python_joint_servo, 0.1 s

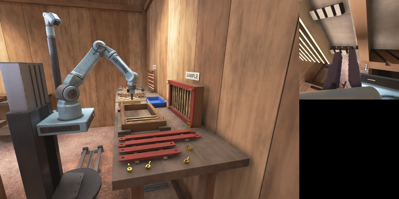R joints -43 37 -42 113 41 61 129, 509 158 120, -1 31 -95, 0 -95 -31, 14. Torso joints 498. Base. Camera 406 -1053 391, 20 95 -23, 98 -21 0
arm.servo_j([-0.748, 0.643, -0.728, 1.977, 0.708, 1.063, 2.248])
arm.gripper.move(0.014)
torso.move(0.498)
base.move(0.000, 0.000, 0.000)

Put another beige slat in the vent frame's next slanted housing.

arm.servo_j([-0.893, 0.672, -0.760, 1.929, 0.692, 1.036, 2.414])
